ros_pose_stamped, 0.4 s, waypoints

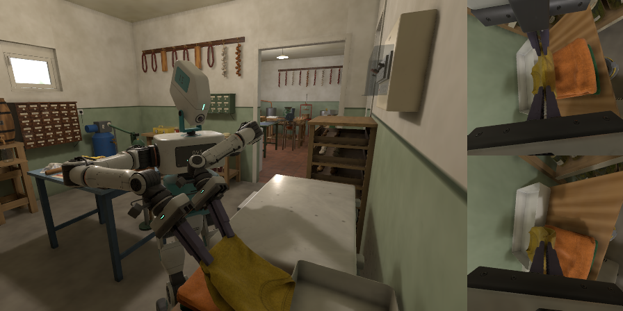R 681 -177 997, 61 40 -68, -55 -40 -73, 6. L 615 -81 1002, 78 6 -62, -55 -40 -73, 6. Base. Camera 1147 -348 1388, -85 46 -24, 48 88 -1
right_pose: {position: {x: 0.6814, y: -0.1767, z: 0.9970}, orientation: {x: -0.812, y: 0.424, z: -0.196, w: 0.349}}
right_gripper: {position: 0.0062}
left_pose: {position: {x: 0.6151, y: -0.0812, z: 1.0022}, orientation: {x: -0.762, y: 0.480, z: -0.347, w: 0.261}}
left_gripper: {position: 0.0062}
base: {forward: 0.0000, left: 0.0000, turn_left: 0.000}

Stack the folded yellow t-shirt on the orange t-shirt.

right_pose: {position: {x: 0.6566, y: -0.1950, z: 0.9657}, orientation: {x: -0.817, y: 0.426, z: -0.192, w: 0.339}}
right_gripper: {position: 0.0059}
left_pose: {position: {x: 0.5890, y: -0.0998, z: 0.9699}, orientation: {x: -0.765, y: 0.484, z: -0.344, w: 0.250}}
left_gripper: {position: 0.0050}
base: {forward: 0.0000, left: 0.0001, turn_left: 0.000}
